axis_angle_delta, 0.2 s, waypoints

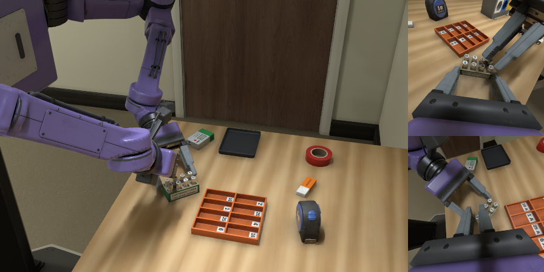R 489 30 869, -4 71 -71, 100 5 0, 17. L 491 61 821, 63 -56 -54, -66 -75 0, 72. Camera 877 -688 1486, -32 77 -55, 93 38 -1

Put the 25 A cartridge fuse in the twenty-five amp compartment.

right position: 0.0 -0.1 -0.8
left position: 0.0 0.0 0.0; gripper: 6.2
